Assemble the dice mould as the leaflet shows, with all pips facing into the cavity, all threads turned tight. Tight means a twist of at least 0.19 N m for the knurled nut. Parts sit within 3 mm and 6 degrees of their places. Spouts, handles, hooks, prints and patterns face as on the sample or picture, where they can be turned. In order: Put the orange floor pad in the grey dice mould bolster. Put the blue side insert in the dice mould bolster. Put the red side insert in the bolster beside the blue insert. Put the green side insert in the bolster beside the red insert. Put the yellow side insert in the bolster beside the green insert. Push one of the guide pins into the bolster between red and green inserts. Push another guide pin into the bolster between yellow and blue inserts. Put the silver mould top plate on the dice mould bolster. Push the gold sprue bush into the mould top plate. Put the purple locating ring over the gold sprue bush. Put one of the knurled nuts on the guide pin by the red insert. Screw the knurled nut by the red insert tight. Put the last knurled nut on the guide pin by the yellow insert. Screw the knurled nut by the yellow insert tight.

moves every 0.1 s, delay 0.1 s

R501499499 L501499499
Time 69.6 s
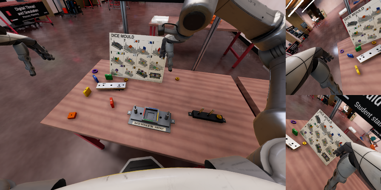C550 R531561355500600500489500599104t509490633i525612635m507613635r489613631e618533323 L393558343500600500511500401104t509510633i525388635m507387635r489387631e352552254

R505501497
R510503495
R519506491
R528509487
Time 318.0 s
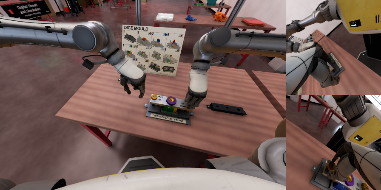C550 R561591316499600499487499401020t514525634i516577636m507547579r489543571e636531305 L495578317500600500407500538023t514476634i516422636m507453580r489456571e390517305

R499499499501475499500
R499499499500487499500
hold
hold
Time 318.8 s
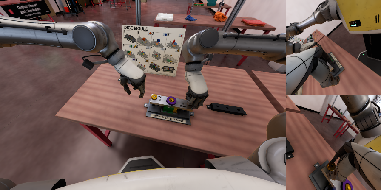C550 R561591316500600499516499401020t514525634i516577636m507547579r489543571e632532310 L495578317500600500407500538023t514476634i516422636m507453580r489456571e390517305

hold
Rt501504500i500495500
Rt501506500i500494500
Ri500493500
Rt501505500i500493500
Rt500503499i500495499
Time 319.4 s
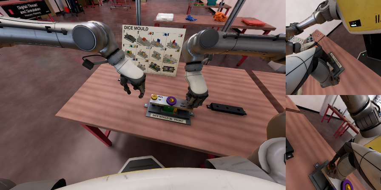C550 R561591316501600499516499401014t515529634i516572636m507547579r489543571e632532310 L495578317500600500407500538023t514476634i516422636m507453580r489456571e390517305

Rt501508498i501491497m500500498r500500498
Rt501512496i502487495m500500496r500500497
Rt501513497i502486496r500500497
Rt501513497i502486496m500500497r500500497
Rt501513497m500500497r500500497
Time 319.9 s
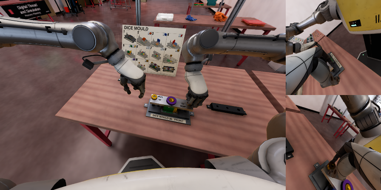C550 R561591316501600499516499401012t515530634i516571635m507547576r489543568e632532310 L495578317500600500407500538023t514476634i516422636m507453580r489456571e390517305

Rt501513497m500500497r500500497
Rt501513497m500500497r500501497
Rt501513497m500500497r500501497
Rt501513496m500500497r500501497
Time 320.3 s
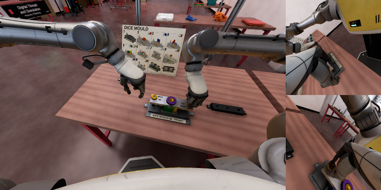C550 R561591316501600499516499401012t515530634i516571635m507547573r489544564e632532310 L495578317500600500407500538023t514476634i516422636m507453580r489456571e390517305

Rt501513496m500500497
Rt501513496m500501498r500501498
Rt501513497m500501498
Rt501513497m500502499r500502499
Rt501513497m500501499
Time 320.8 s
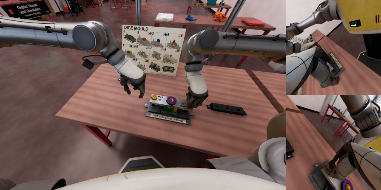C550 R561591316501600499516499401012t515530634i516571635m507548568r489546560e632532310 L495578317500600500407500538023t514476634i516422636m507453580r489456571e390517305

Rt501513497
R500499499501507500500t501513497
R500499499501519500500t501513497
R500499499500529500500t501513497
R500499499500532501500t501513497
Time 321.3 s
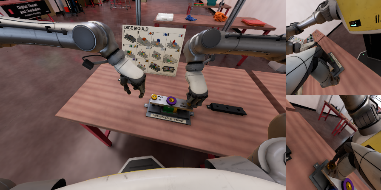C550 R561591316501600500504500400013t515530634i516571635m507549568r489547560e634532308 L495578317500600500407500538023t514476634i516422636m507453580r489456571e390517305

R500499499500532501500t501513496
R500499499500533500500t501513496
R499498499500533500500t501513496
R499498499500533500500t501513497
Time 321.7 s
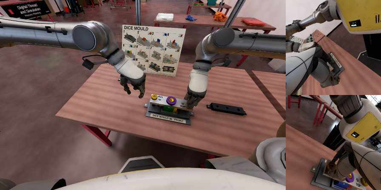C550 R561591316500600499459500409013t515531634i516571635m507549568r489547560e641530298 L495578317500600500407500538023t514476634i516422636m507453580r489456571e389517305

R500499499500532501500t501513497
R500498499501525501500t501513497
R499498499501513500500t501513497
R499499499500504500500t501513497
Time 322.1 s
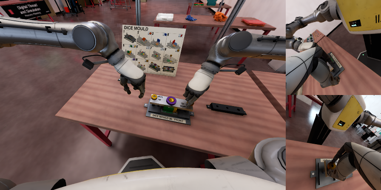C550 R561591316500600500423500436013t515530634i516571635m507549568r489547560e647526285 L495578317500600500407500538023t514476634i516422636m507453580r489456571e389517306

Rt501513496
Rt501513496
Rt501506499i501493499
Rt500500501i500499500
R499499499t500499500i500501500
hold
